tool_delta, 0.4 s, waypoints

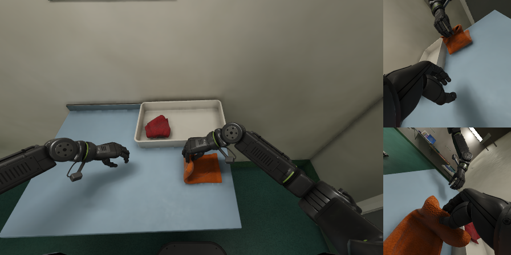R -10 571 301, -31 95 -2, -95 -31 -6, 5, tips 12 27 105, 19 44 106, 3 43 107, -11 39 102, -24 40 92. L -268 580 290, 8 100 4, -87 9 -48, 26, tips 13 -20 104, 17 -59 105, 4 -59 105, -10 -59 102, -23 -61 91. Base. Head 0 52. Camera 673, 0 78 62, 100 0 0

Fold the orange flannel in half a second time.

R498425505467500501495t502518494i498490497m501493497r500499500l500500500 L500500500500500500501t500500500m500500500r500500500l500500500 B500500500 E499500
